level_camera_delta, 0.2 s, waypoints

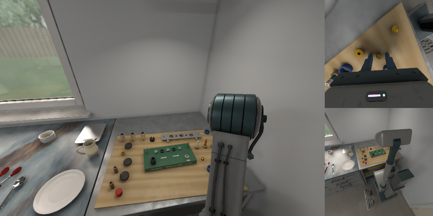R 333 611 432, 0 100 0, -40 0 -91, 36. Base. Camera 1540, 0 48 88, 100 0 0

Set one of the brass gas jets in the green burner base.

R500503500500501500473 B500500500
